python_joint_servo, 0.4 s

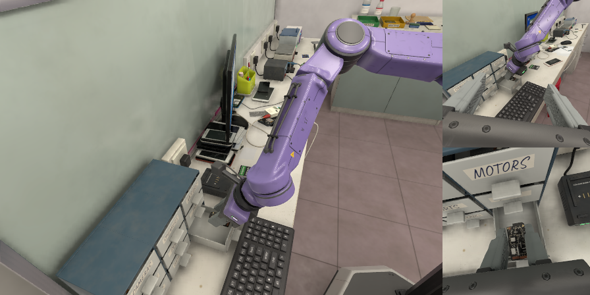R joints 101 17 53 83 47 70 82, 642 -122 89, 54 -21 -82, -37 -93 0, 29. L joints 137 68 27 112 29 -47 63, 506 169 286, 27 -94 -21, -93 -20 -30, 94. Torso joints 729. Camera 612 222 609, 2 -76 -65, -100 2 -5
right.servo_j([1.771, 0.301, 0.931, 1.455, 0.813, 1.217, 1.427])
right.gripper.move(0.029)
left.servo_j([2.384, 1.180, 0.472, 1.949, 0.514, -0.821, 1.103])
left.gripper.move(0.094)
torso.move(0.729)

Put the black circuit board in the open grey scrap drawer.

right.servo_j([1.714, 0.285, 0.923, 1.395, 0.796, 1.177, 1.438])
right.gripper.move(0.021)
left.servo_j([2.382, 1.178, 0.474, 1.947, 0.515, -0.821, 1.102])
